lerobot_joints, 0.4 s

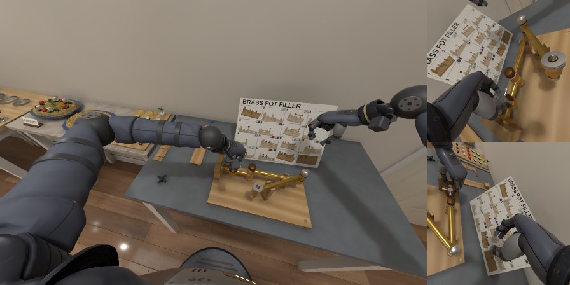R joints 62 64 -47 101 90 -73 -15, 540 -301 243, 0 0 -100, 70 71 0, 22, tips 15 29 124, 23 66 126, 7 65 125, -10 40 66, -22 39 60. L joints 81 30 -96 112 54 -54 43, 478 -18 113, 0 0 -100, -66 75 0, 14, tips 15 -26 124, 15 -67 125, 6 -43 74, -10 -41 65, -21 -39 59. Torso joints 759. Base. Camera 129 13 610, 67 11 -73, 16 -99 0
{"right_j1.pos": 61.9, "right_j2.pos": 64.4, "right_j3.pos": -46.6, "right_j4.pos": 100.8, "right_j5.pos": 90.5, "right_j6.pos": -73.5, "right_j7.pos": -14.6, "right_grip.pos": 23, "right_thumb_x.pos": 15.0, "right_thumb_y.pos": 28.5, "right_thumb_z.pos": 124.2, "right_index_x.pos": 23.4, "right_index_y.pos": 65.5, "right_index_z.pos": 125.6, "right_middle_x.pos": 6.6, "right_middle_y.pos": 65.3, "right_middle_z.pos": 125.2, "right_ring_x.pos": -9.7, "right_ring_y.pos": 40.0, "right_ring_z.pos": 65.8, "right_little_x.pos": -21.7, "right_little_y.pos": 39.1, "right_little_z.pos": 59.6, "left_j1.pos": 80.5, "left_j2.pos": 29.9, "left_j3.pos": -95.8, "left_j4.pos": 111.5, "left_j5.pos": 53.8, "left_j6.pos": -54.1, "left_j7.pos": 43.4, "left_grip.pos": 14, "left_thumb_x.pos": 15.0, "left_thumb_y.pos": -26.5, "left_thumb_z.pos": 123.8, "left_index_x.pos": 15.3, "left_index_y.pos": -67.4, "left_index_z.pos": 125.0, "left_middle_x.pos": 6.2, "left_middle_y.pos": -43.2, "left_middle_z.pos": 73.6, "left_ring_x.pos": -9.8, "left_ring_y.pos": -40.8, "left_ring_z.pos": 65.5, "left_little_x.pos": -21.0, "left_little_y.pos": -39.5, "left_little_z.pos": 59.1, "t1.pos": 759.0, "forward.pos": 0.0, "left.pos": 0.0, "turn_left.pos": 0.0}

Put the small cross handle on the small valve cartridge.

{"right_j1.pos": 62.0, "right_j2.pos": 64.4, "right_j3.pos": -46.5, "right_j4.pos": 100.9, "right_j5.pos": 90.5, "right_j6.pos": -73.6, "right_j7.pos": -14.5, "right_grip.pos": 23, "right_thumb_x.pos": 14.9, "right_thumb_y.pos": 28.1, "right_thumb_z.pos": 124.2, "right_index_x.pos": 23.4, "right_index_y.pos": 65.8, "right_index_z.pos": 125.6, "right_middle_x.pos": 6.8, "right_middle_y.pos": 65.7, "right_middle_z.pos": 125.5, "right_ring_x.pos": -9.7, "right_ring_y.pos": 39.9, "right_ring_z.pos": 65.8, "right_little_x.pos": -21.5, "right_little_y.pos": 39.2, "right_little_z.pos": 59.6, "left_j1.pos": 83.8, "left_j2.pos": 31.6, "left_j3.pos": -95.9, "left_j4.pos": 113.4, "left_j5.pos": 57.1, "left_j6.pos": -54.3, "left_j7.pos": 42.7, "left_grip.pos": 19, "left_thumb_x.pos": 15.0, "left_thumb_y.pos": -23.5, "left_thumb_z.pos": 123.8, "left_index_x.pos": 15.3, "left_index_y.pos": -70.4, "left_index_z.pos": 125.0, "left_middle_x.pos": 5.8, "left_middle_y.pos": -43.7, "left_middle_z.pos": 73.0, "left_ring_x.pos": -9.9, "left_ring_y.pos": -39.8, "left_ring_z.pos": 66.4, "left_little_x.pos": -20.7, "left_little_y.pos": -39.5, "left_little_z.pos": 59.3, "t1.pos": 758.0, "forward.pos": 0.1, "left.pos": 0.0, "turn_left.pos": 0.0}
